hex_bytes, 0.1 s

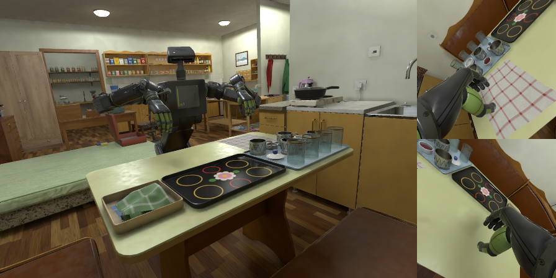R -214 177 999, 0 100 -2, 64 -1 -76, 42, tips 14 18 124, 21 76 125, 4 76 125, -13 77 122, -27 78 109. L 199 172 1286, 0 100 0, -38 0 92, 43, tips 15 -18 124, 21 -76 126, 4 -76 125, -13 -76 121, -28 -78 109. Base. Camera 328, -2 23 97, 100 7 0

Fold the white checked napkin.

8008008008008008008E18008008008008008008008008008008008008008008008008008008008008008DD8008008008008008008008008008008008008008008007B4830800
